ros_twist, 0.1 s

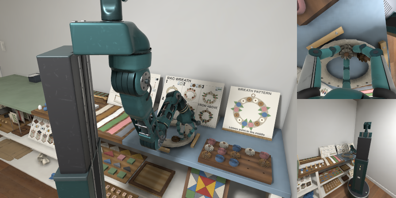R 348 339 917, 0 0 -100, -100 -5 0, 38, tips 0 -27 150, 24 14 150, -23 13 151. Base. Camera 119 -634 1535, 3 93 -38, 100 -3 0

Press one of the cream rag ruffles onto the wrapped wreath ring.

twist: {linear: {x: -0.001, y: 0.000, z: 0.003}, angular: {x: 0.00, y: 0.00, z: 0.00}}
gripper: {position: 0.022}
thumb: {thumb_x: 0.000, thumb_y: 0.000, thumb_z: 0.000}
index: {index_x: 0.000, index_y: 0.000, index_z: 0.000}
middle: {middle_x: 0.000, middle_y: 0.000, middle_z: 0.000}
cmd_vel: {linear: {x: 0.000, y: 0.000}, angular: {z: 0.00}}
